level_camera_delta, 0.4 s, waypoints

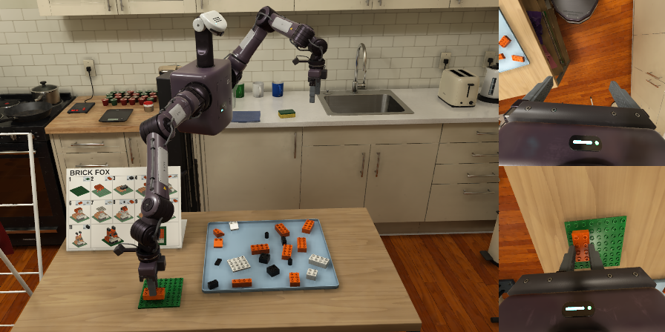R -311 942 1061, 0 100 0, -4 0 100, 24. L 269 579 1833, 0 100 0, 31 0 95, 110. Base. Camera 993, -1 44 90, 100 2 0

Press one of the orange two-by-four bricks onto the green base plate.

R500504500500499500476 L500500500500500500500 B500500500
